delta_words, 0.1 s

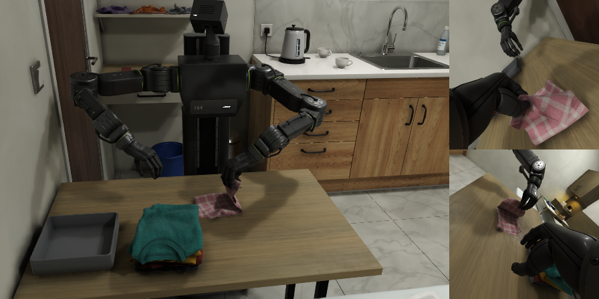R -223 603 1109, 13 99 -3, 97 -14 -21, 39, tips 12 14 104, 18 65 105, 3 65 105, -11 66 102, -24 68 92. L 31 639 1122, -22 97 -6, 94 23 27, 0, tips 13 -39 102, 17 -47 106, 2 -45 104, -11 -40 102, -23 -41 92. Base. Camera 1489, 1 42 91, 100 -2 0

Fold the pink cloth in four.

R right 0 tipaway 0 close 1t500501500i500500500m500500500r500500500l500500500 L left 11 down 5 near 3 tipaway 1 tipright 2t504477487i499520491m501507497r500500500l500500500
